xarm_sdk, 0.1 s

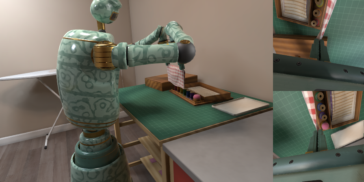R 530 -54 987, 19 -2 -98, 98 -2 19, 2. L 539 165 985, 18 -1 -98, -98 3 -18, 2. Base. Camera 24 -1026 1164, 22 94 -26, 96 -25 -8
right.set_servo_cartesian([529.7, -54.5, 986.9, 168.9, 0.9, 88.6])
right.set_gripper_position(15)
left.set_servo_cartesian([539.1, 164.6, 985.4, -169.5, -0.1, -91.7])
left.set_gripper_position(14)
base.move(0.0, 0.0, 0.0)

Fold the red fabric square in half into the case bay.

right.set_servo_cartesian([565.4, -67.4, 986.1, 165.4, 0.9, 88.6])
right.set_gripper_position(6)
left.set_servo_cartesian([572.8, 151.4, 984.6, -166.0, -0.1, -91.7])
left.set_gripper_position(0)
